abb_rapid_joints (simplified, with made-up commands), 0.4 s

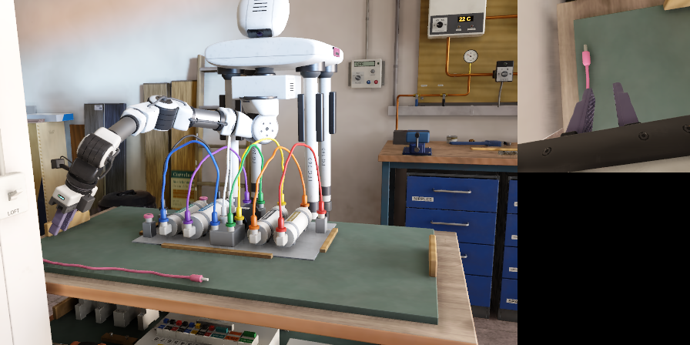R joints 43 103 -113 59 -98 82 101, 885 -304 94, 5 -52 -85, -100 -10 0, 26. Torso joints 669. Base. Camera 1785 527 429, -93 -32 -18, -32 95 -2
MoveAbsJ [43.4,103.2,-113.4,59.2,-98.1,81.9,100.6], v10, fine, tool0;
g_MoveTo 26.2;
Set_torso [669.1];
Set_base [0.0,0.0,0.0];

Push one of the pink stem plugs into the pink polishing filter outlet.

MoveAbsJ [36.5,99.7,-121.3,51.2,-108.7,78.7,102.9], v150, fine, tool0;
